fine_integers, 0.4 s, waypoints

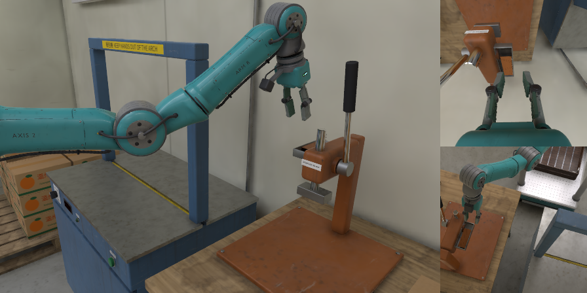R 1075 -347 410, 35 -1 -94, 0 100 -1, 36. Camera 378 -818 602, 63 70 -34, 74 -67 1
107503,-34658,40960,-16,27875,-118,3601

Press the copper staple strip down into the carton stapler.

107316,-34535,41103,-30,27915,-73,3602
